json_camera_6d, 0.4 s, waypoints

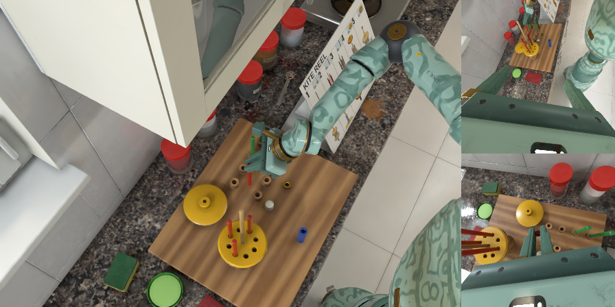R 51 30 1204, -59 33 74, 9 -88 47, 10. L 61 415 700, 6 -35 94, 85 52 14, 110. Camera 1325, -3 -47 -88
{"right": {"position": [0.051, 0.030, 1.204], "rotation": [-0.803, -0.340, -0.490, 0.088, -0.881, 0.465], "gripper": 0.010}, "left": {"position": [0.061, 0.415, 0.700], "rotation": [0.531, -0.783, -0.324, 0.845, 0.516, 0.137], "gripper": 0.110}}

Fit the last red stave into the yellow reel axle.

{"right": {"position": [0.077, 0.136, 1.093], "rotation": [-0.807, -0.284, -0.518, 0.006, -0.881, 0.474], "gripper": 0.000}, "left": {"position": [0.061, 0.415, 0.700], "rotation": [0.531, -0.783, -0.324, 0.845, 0.516, 0.138], "gripper": 0.110}}
